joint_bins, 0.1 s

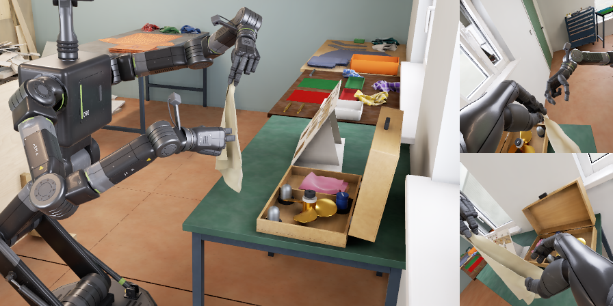R joints 46 40 -25 99 94 -52 45, 533 -110 1082, -13 95 -30, 99 14 0, 35, tips 15 22 125, 23 72 125, 6 72 125, -10 40 66, -21 39 60. L joints 102 24 -66 64 117 -76 -17, 545 24 1206, -15 -31 -94, -41 88 -23, 0, tips 15 -43 125, 26 -50 126, 8 -50 126, -10 -43 56, -22 -42 51. Torso joints 282. Base. Camera 930 -1431 1556, -24 90 -36, 96 27 2

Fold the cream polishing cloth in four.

129 127 128 126 130 126 125 91 128 128 128 128 128 128 128 128 128 128 128 128 128 128 128 128 127 129 125 129 125 123 0 128 128 128 128 128 128 128 128 128 128 128 128 128 128 128 128 128 128 128
